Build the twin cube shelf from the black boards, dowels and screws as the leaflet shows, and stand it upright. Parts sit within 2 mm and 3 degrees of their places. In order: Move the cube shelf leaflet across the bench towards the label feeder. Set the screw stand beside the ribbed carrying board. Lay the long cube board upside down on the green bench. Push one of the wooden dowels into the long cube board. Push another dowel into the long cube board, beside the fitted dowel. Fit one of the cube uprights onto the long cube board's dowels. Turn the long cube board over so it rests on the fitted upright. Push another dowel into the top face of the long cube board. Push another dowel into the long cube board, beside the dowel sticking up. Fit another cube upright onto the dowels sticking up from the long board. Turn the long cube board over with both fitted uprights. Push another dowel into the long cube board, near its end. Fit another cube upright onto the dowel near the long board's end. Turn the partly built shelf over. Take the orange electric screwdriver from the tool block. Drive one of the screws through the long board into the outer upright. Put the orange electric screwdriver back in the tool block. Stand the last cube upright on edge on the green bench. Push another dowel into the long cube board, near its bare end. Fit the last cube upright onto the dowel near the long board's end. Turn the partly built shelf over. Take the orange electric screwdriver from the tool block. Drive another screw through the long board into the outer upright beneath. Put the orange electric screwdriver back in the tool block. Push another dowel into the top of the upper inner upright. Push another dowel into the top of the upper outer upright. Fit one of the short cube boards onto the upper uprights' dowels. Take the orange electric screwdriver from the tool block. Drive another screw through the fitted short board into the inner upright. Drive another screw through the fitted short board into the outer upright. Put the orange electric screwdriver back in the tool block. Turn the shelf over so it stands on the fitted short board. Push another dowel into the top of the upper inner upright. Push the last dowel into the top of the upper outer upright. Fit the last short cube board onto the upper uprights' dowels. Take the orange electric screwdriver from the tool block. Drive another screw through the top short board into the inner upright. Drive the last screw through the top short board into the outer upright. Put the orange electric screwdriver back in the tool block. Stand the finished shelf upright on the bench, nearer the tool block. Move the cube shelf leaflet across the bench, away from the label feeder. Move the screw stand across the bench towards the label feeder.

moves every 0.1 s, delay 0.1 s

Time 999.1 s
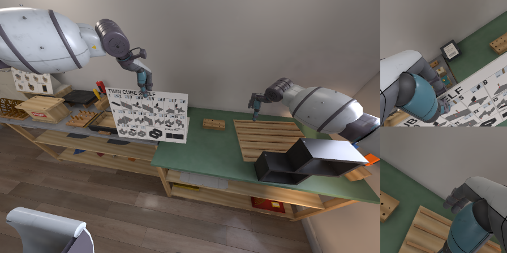C545 R598628410501600501516499599106t521495653i530621655m506621654e644572278 L443584389497598481483481403000t521449652i529432654m505433654e350521301

L530505485e512492512
L539507481e516491516
L544509479e519492519
L545511478e521493521
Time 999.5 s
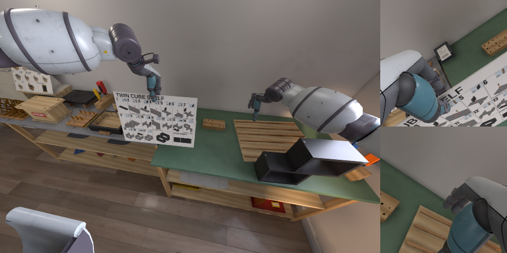C545 R598628410501600501516499599106t521495653i530621655m506621654e644572278 L456586383497598481483481403000t521449652i529432654m505433654e355519306

L545512477e524494523
L545514476e526494524
R500499500 L545513477e530495525
L545515478e531495525
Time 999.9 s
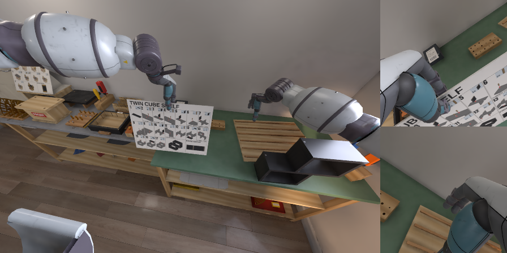C545 R598628409501600501516498599106t521495653i530621655m506621654e644571278 L477592372496598482483481403000t521449652i529432654m505433654e367515317

L545518477499501500500e534497526
L543519478e535499526
L542518479e536501525
L540519480e537503524
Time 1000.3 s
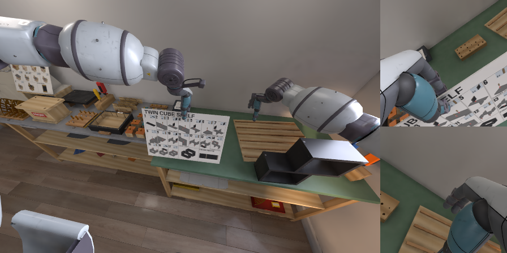C545 R598628409501600501516499599106t521495653i530621655m506621654e644571278 L493599364496598481483481403000t521449652i529432654m505433654e378514325

L539518481e537503522
L533521483e534506519
L526521486e528508516
L516518492
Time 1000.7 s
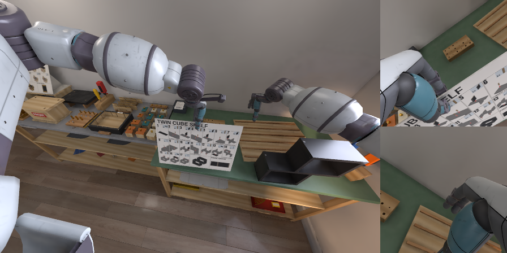C545 R598628409501600501516499599106t521495653i530621655m506621654e644572278 L508608357496598481483480403000t521449652i529432654m505433654e393516335

L509515495
L503508498
L501503499
hold
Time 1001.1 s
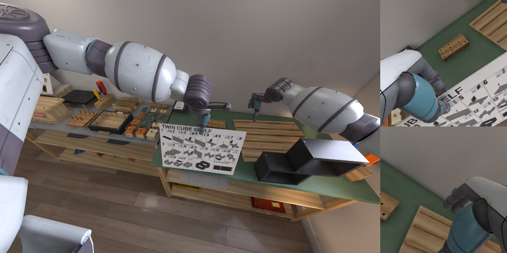C545 R598628409501600501516498599106t521495653i530621655m506621654e644571278 L512613355496598481483481403000t521449652i529432654m505433654e399519338

L500500500
Lt501469485m501510495
hold
hold
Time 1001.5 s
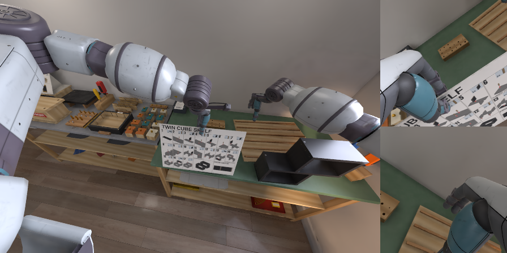C545 R598628409501600501516498599106t521495653i530621655m506621654e644572278 L512613355496598481483481403000t521449652i529432654m505433654e398519338

hold
hold
L500498500
hold
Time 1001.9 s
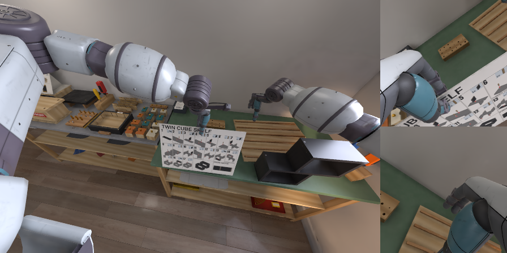C545 R598628409501600501516499599106t521495653i530621655m506621654e644572278 L512613355496598481483481403000t521449652i529432654m504433654e398519338

hold
hold
L500501500
L501502501
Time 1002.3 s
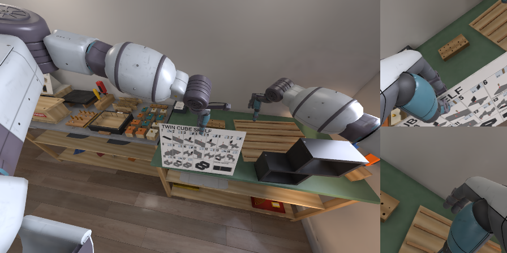C545 R598628409501600501516499599106t521495653i530621655m506621654e644572278 L512613355496598481483481403000t521449652i529432654m504433654e398519338

L501505503500501500500
L502506505500502500500
L502509507500502500500
L502510508501502500500
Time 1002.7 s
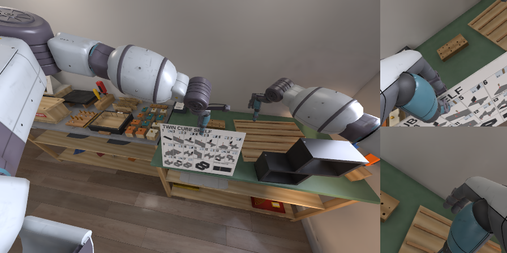C545 R598628409501600501516499599106t521495653i530621655m506621654e644572278 L512616357496598481481481404000t521449652i529432654m504433654e399521339

L502510511
L503509514500501500500
L504508517500501500500
L504508519
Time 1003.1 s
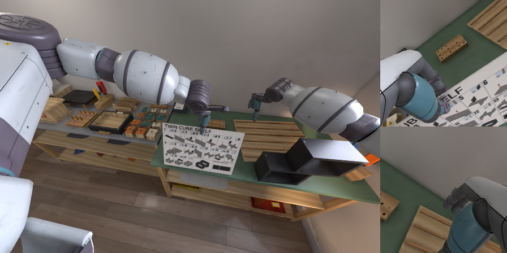C545 R598628409501600501516498599106t521495653i530621655m506621654e644572278 L513620363495598481479481404000t520449652i529432654m504433654e401524340

L504508519e506503502
L504507519e506502502
L503507517e506503503
L502508516e505506503
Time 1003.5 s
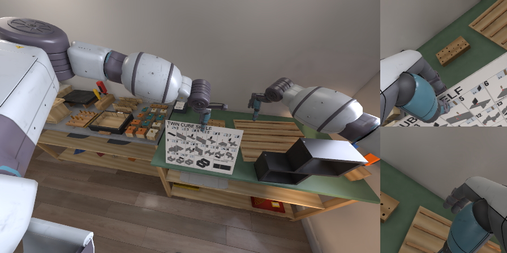C545 R598628410501600501516498599106t521495653i530621655m506621654e644572279 L515624371495598481479481404000t520449652i529432654m504432654e404526341

L502508514e504506503
L502507512t500470486m502512495e504504502
L501506508e503504502
L501504506e502503501
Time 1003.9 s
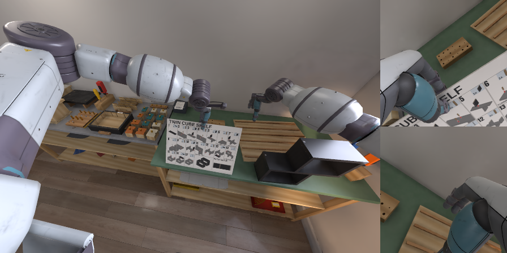C545 R598628409501600501516499599106t521495653i530621655m506621654e644572278 L516626376495598481479481404000t520449652i529431654m505432655e405527342

Le501502500
L500501501
hold
hold
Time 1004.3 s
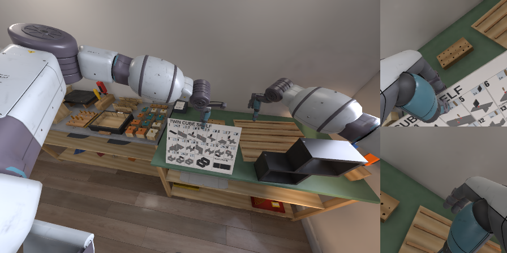C545 R598628410501600501516499599106t521495653i530621655m506621654e644572279 L516627377495598481479481404000t520449652i529431654m505432655e406528343

Lm501513493
hold
L500501499t500477490i500514494m501510495
Lt500492497i500505498m501503498
Lt500501500i500499500m501500500
L500500500m501500500
L500498501t500501500m500499500
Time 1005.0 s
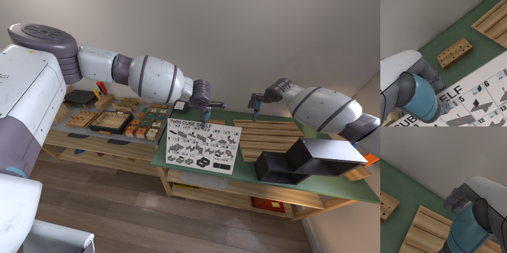C545 R598628410501600501516499599106t521495653i530621655m506621654e644572279 L516627377495598481479481404000t520450652i529429654m505430655e406528343

L501493502t500501500i500500499
L501488503t500503500i500498500m500497500
L501479505t500508500i500493500m500493499
L501473506t501512500i500488500m501490499
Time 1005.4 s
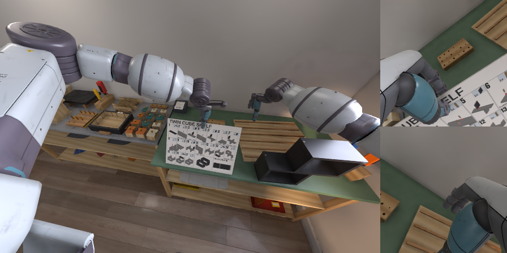C545 R598628410501600501516498599106t521495653i530621655m506621654e644572278 L516625378495598481479481404003t520452652i529428654m505429655e406527342

L501464505t501513501i501484500m501490500e499479496
L501459504t501513501i501486500m501490500
L501456502t501512501i501490500m500490500
L500459501t500512500i500493500m500490500
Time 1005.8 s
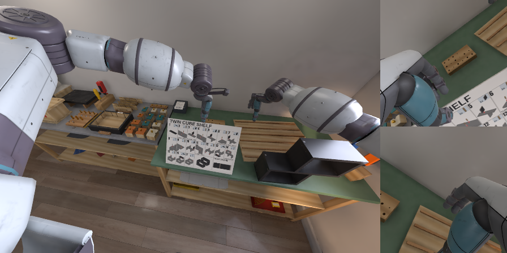C545 R598628409501600501516499599106t521495653i530621655m506621654e644572278 L517611380496598482479481404031t521466653i530412654m506417655e405519341

L499469500t500508500i500497500
L500480500
L500491501i500501500
L500497501
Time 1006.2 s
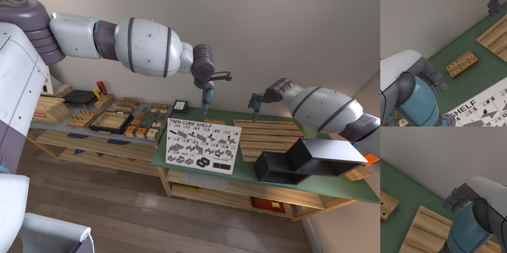C545 R598628410501600501516498599106t521495653i530621655m506621654e644572279 L517598380496598482479481404049t521477653i530406654m506407655e403514339

hold
L500500500
hold
hold
